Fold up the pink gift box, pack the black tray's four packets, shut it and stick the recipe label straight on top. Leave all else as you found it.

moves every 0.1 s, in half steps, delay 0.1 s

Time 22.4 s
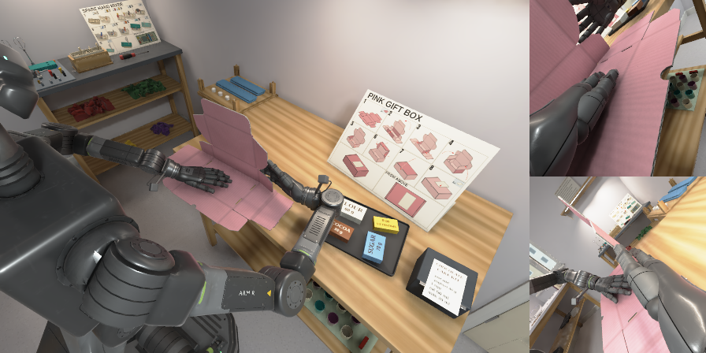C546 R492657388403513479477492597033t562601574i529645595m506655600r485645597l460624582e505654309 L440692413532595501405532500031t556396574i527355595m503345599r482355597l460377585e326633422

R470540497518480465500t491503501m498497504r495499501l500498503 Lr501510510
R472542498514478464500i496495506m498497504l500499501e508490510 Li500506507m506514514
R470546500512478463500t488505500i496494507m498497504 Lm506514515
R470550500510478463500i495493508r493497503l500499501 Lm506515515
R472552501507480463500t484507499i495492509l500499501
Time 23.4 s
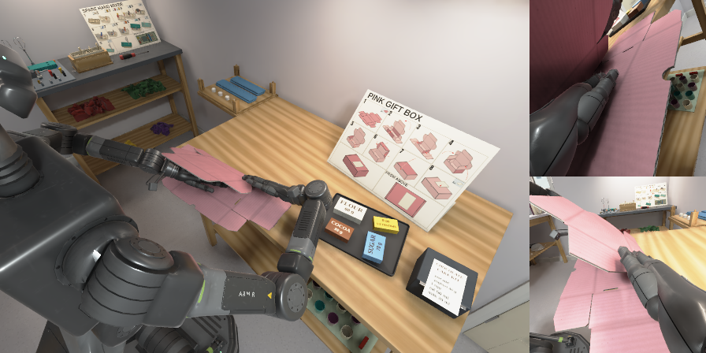C546 R487675386432571481451475584028t554605574i525641599m504654601r480644597l460623585e506654305 L439691414533594501406533500030t556396574i527357597m504346601r483356598l460377585e326633422

R496534496517492464500i500498502r502498503 Li499505505m505515514r500508509
R494536495515492463500t501500500
R491538495511492464500r501498503 Lr500508508
R491534495503492473500i500495506m500494507r501498503 Li498505505r500509509
Rt501500500i500492511 Lm505516514
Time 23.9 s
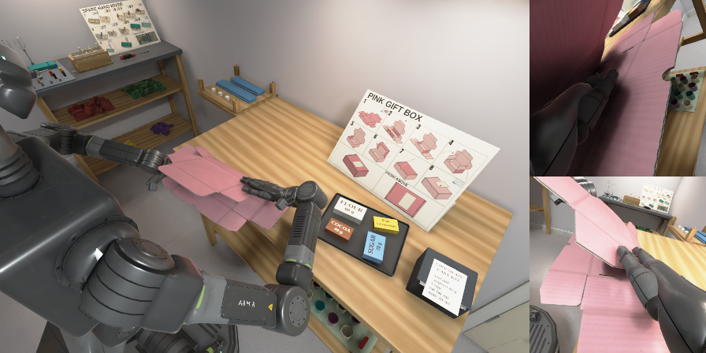C546 R489679386453588497443473578034t556604574i526648590m504658596r481646596l460623585e506655298 L439691414533594501406533500029t556396574i527357597m504346602r483356599l460377585e326633422

Ri501490513r502499502 Lr500507507
R488524495t502499501i501490513m501493508r502498502 Li498505506
Rt501499501i502490513m501492509r502497504
Rt502498501i502489513m501492509
Rt499499501i502489513m501492510r502498502 Li498505505
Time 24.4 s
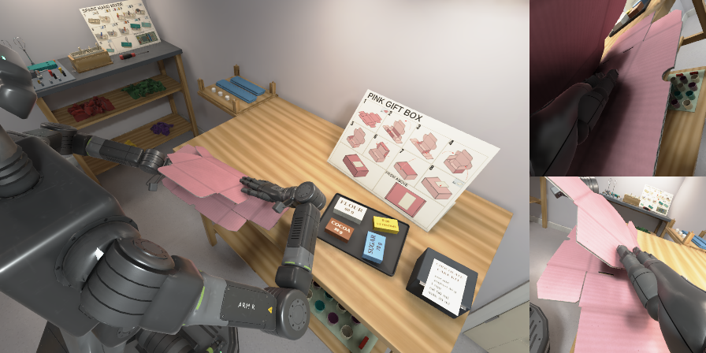C546 R489679387455589498443472577034t557604574i526648591m504657596r482645597l460623585e506655298 L439691413533594501406533500029t556396574i527357597m504346601r482356598l460377585e326633422

R490522502482488499500i502489513m500492510r502497502 Lr500506507
R492518515472482510500t499500501i503488513m500492510r502498501 Lr500506506
R494512527467478518500t500501500i502488512m500490511 Lm505516515r500507507
R494508533464476521500i501490509m500490510r500500499 Lr500509508
R496502531466480523500i498492507r499501498 Lr500506506
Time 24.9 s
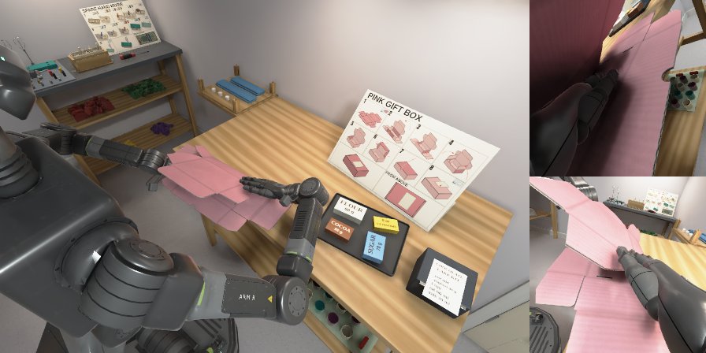C546 R489678390444581486440471575027t556603575i531640601m505651604r484641602l460623585e506652312 L439691413533595501405533500029t556396574i526357597m504346601r482356598l460377585e326633422

R496496526466486523500t501500500i498495504m499495505r499501497
R498490517464494521500t501500500i497498500m498497503r499502496
R499486510464500521500i497501497r499504495 Lm506517516r500506506
R500482506466504523500t498501500i497502495 Li499505506
R502480504469506525500i496506493m498500501r499502497
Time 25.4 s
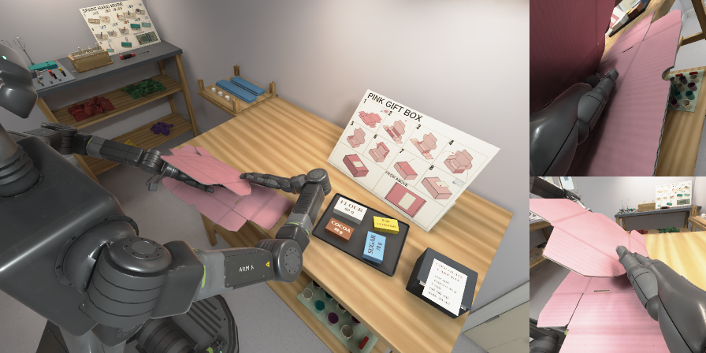C546 R488675393428560465442477578023t557604574i529635604m505647608r483643599l460623585e504647327 L439692414533594501405533500030t556396574i527357597m504346601r482355598l460377585e326633422

R505476507469510525500t499500500i498505495m498501500
R506472508471516523500i499504497m498502498 Lm505518516
R507470507473522521500m499502497
R507470507473524521500i500501500m499503496 L498530493i498505505r499505506
R509472508473522521500i500501499m500500499 Lm505518516
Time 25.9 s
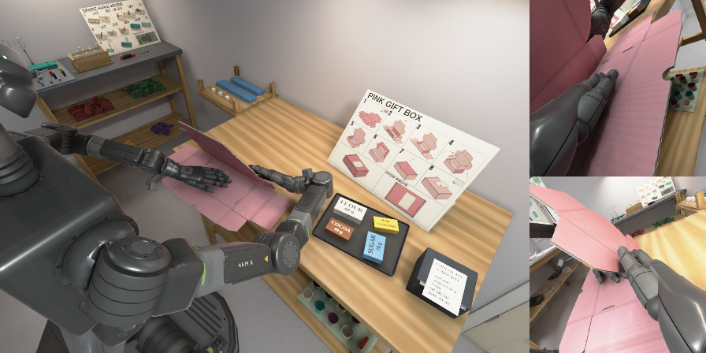C546 R488667395414535464457486589028t555604574i526642598m503651605r482644597l460623585e503648326 L439692414533594501406533500030t555396574i527356597m504346601r483356598l460377585e326633422

R509472514471518520500i500500501m501501498 Li498505505
R509474517470516521500t499501500i500501499m501502498e505498494 Lr499505505
R509474519468516523500t501500500m501502498 Lm505519517
R511476521468516523500 Lr499504504
R514480521470514521500 Lr500505505
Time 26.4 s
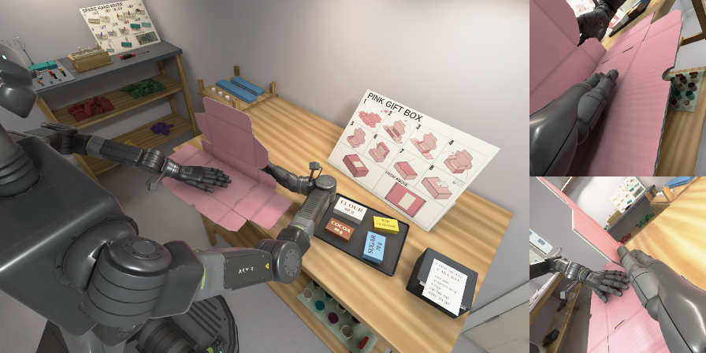C546 R490659399405510472472504596029t556604574i526643597m504653602r482644597l460623585e504648324 L439691414533594501406533500029t555396574i527357597m504346601r482355598l460377585e326633422

R517482523470514521500
R517482523470514521500
R521488519483506506500
R529494513501494487500 Lm506519517
R534498510514484472500 Lr499504504
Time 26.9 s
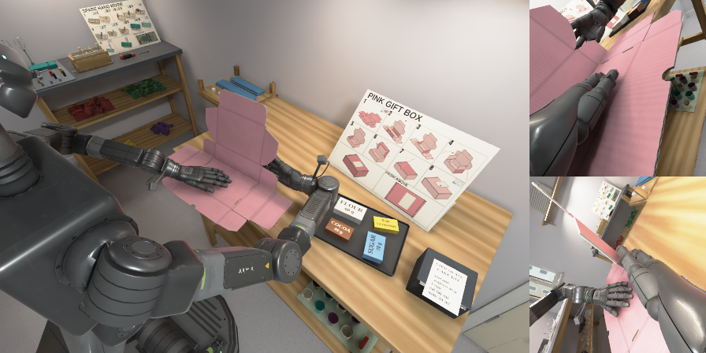C546 R494654404402493480479521596029t556604574i526643597m504653602r482644597l460623585e505644328 L439692414533594501406533500029t555396574i527357597m504346601r482356598l460377585e326633422

R534502507518482468500t499500500 Lm506520517
R531500504517484472500
R524500503515488478500
R520500502511490483500
R517502502509490484500e486424560 Lr500504505
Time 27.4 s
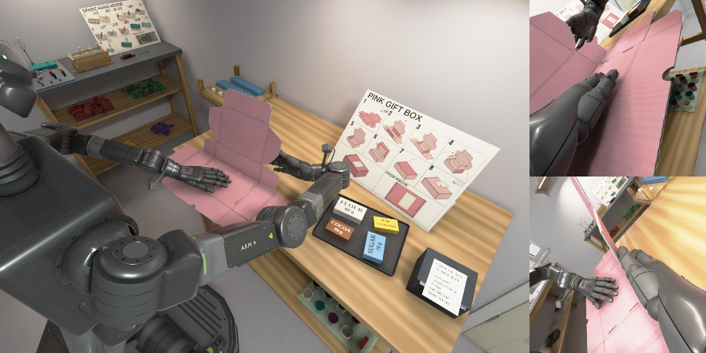C546 R501655405407518469471514595029t555604574i526643597m504653602r482644597l460623585e506629340 L439692414533594501406533500029t555396574i527357597m504346601r482356598l460377585e326633422

R518498498508492483500e492440544
R521494489506494481500e515494489 Lm506520518
R526496480505496480500e530530452
R526500475503496481500e529528451 Lm505521518r499504504
R533494470505498477500
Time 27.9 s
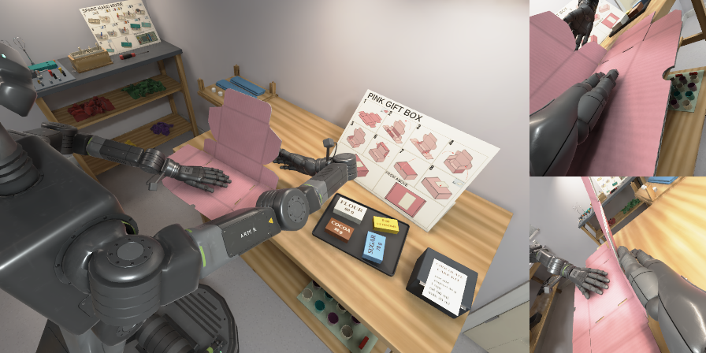C546 R506655403413534465468514594029t555604574i526643597m504653602r482644597l460623585e509625339 L439692414533594501406533500030t555396574i527357597m505346601r483355598l460377585e326633422

R545490457506500470500
R554488444505502462500 Lr499504504
R557488438505502459500
R541494446501504460500 Li497504506
R514504458496506463500 Lm505521518
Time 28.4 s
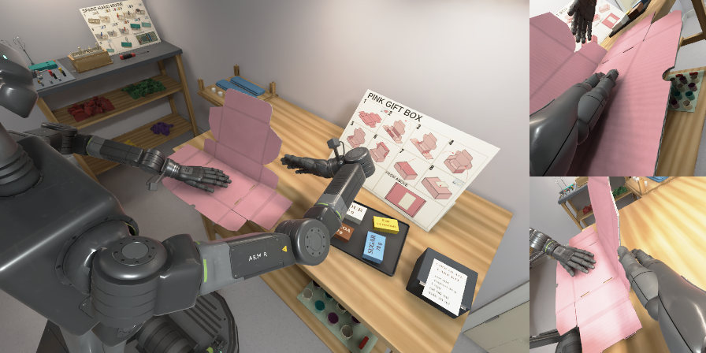C546 R518654391427560467473519595029t555604574i526643597m504653602r482644597l460623585e519629319 L439691414533594501406533500029t555396574i527357597m504346602r482356598l460377585e326633422

R490514472490508464500
R478518480488510462500 Li498504505r499503504
R477518481487512464500 Li498504504
R472520480487514464500e512498451
R474520481487514464500 L497526494m505522518r499502502
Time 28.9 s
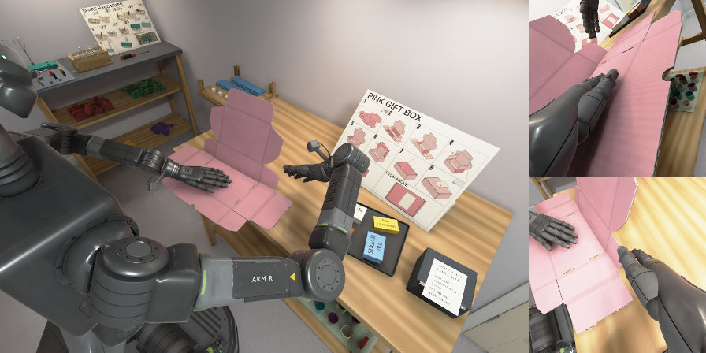C546 R515658384447578467490533594029t555604574i526643597m504653602r482644597l460623585e522631305 L439691413533594501406533500029t555396574i526357597m504346602r482355598l460377585e326633422

R474520481487512464500 L497516494r500502502
R479526484492508471500 L497508494i499503503m506521518r500502502
R487536488495504485500 L497502494r500502502
R493546493 L497502494
R495550493 L497506494i499501500m506518514r500499499
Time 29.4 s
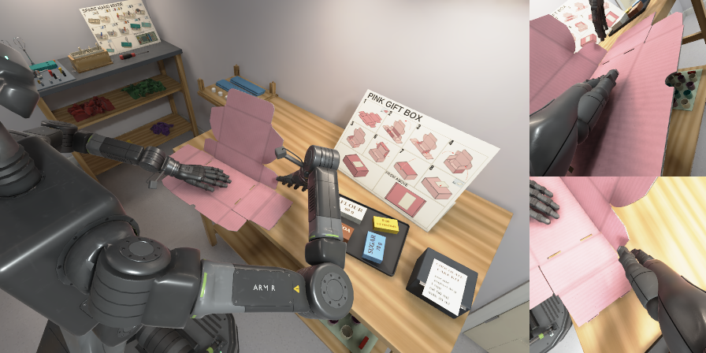C546 R511666380463585464506541591029t555604574i526643597m504653602r482644597l460623585e523632299 L439689413530595500405530500026t555396574i526360601m504350606r482358600l460377585e327631424

R492538490 L497510494m505517514r500498497
R488518484 Li499499498m505516513
R481508477m500499502r500499502 Li499499497m505515512r500498498
R475506471m500499502r500499502 Li500498496
R470504470m500497504r500499502 Li500497495m505514512
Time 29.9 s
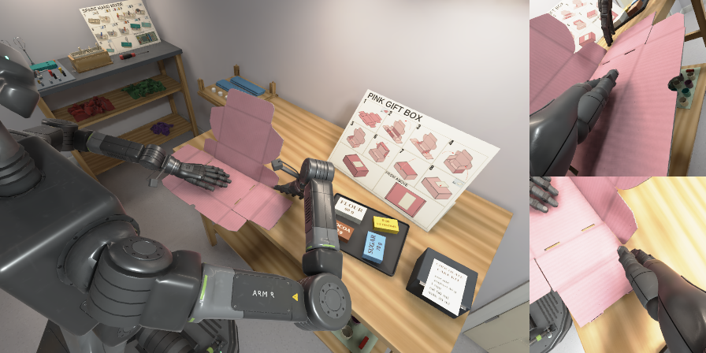C546 R509672377463586465506539592031t555604574i526643597m505656599r482646595l460622585e522634294 L439689413528596500404528500025t555396574i526361602m505350606r482355597l460377585e327631424

R469504469m500497504r500498503 Li500496493m505514511
R469504469r500497504 Li500495492m505513511
R472504469 Li500496493
R478492477r500496504 Li500499499m501511510
R490472491m502494507 Li500502504m501510509
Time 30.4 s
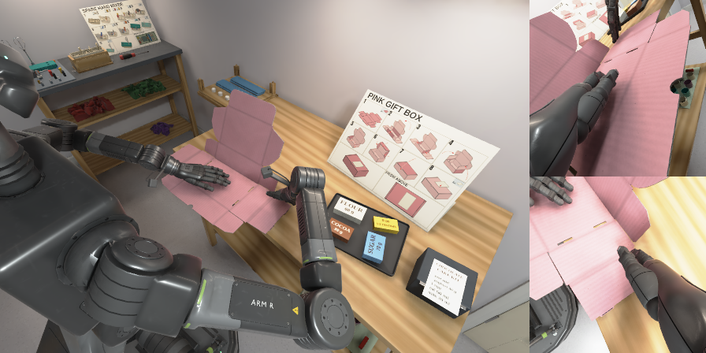C546 R502672370463587466507539592032t555604574i526643597m502658597r482646596l460622585e522633287 L439689413528596500404528500028t555396574i526355594m509350606r482355597l460377585e327631424

R492448503m503494507 Li500502504m500510509
R482430508497496503500r501500500 Li500501501m499510509
R468424509497494503500m500501499r500502499 Lm499509508
R459422506499492504500r500502498 Lm498508508
R468436506499494504500 Lm498507507
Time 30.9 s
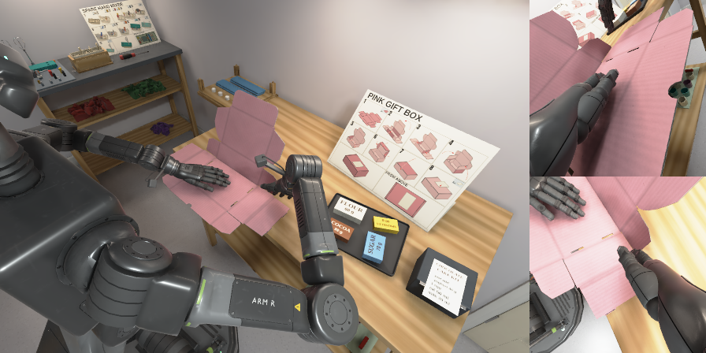C546 R497658370463585463504541591029t555604574i526643597m505652603r483645598l460622585e524629293 L439689413528596500404528500028t555396574i526357597m509349605r482355597l460377585e327631424

R482466502m500501499 Lm497507507
R497490500 Lm496507507
Lm496507506
Lm495507506
Lm495506506
